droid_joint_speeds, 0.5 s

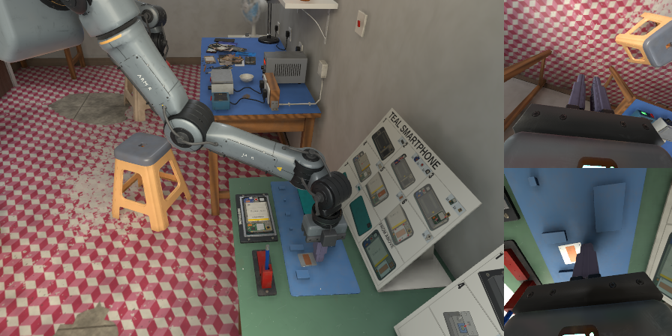R joints 15 19 68 58 37 -79 31, 218 -711 15, 0 0 -100, 68 -73 0, 0. L joints 74 18 -102 85 -72 -13 119, 455 70 137, -1 0 -100, 62 79 -1, 15. Torso joints 589. Base. Camera -405 -906 721, 68 44 -58, 56 -83 3

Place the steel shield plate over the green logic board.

[-0.08, -0.11, 0.01, 0.19, 0.09, -0.07, -0.02, 0.96, 0.00, 0.00, 0.00, 0.00, 0.00, 0.00, 0.00, 0.84, 0.000, 0.000, 0.000, 0.000]
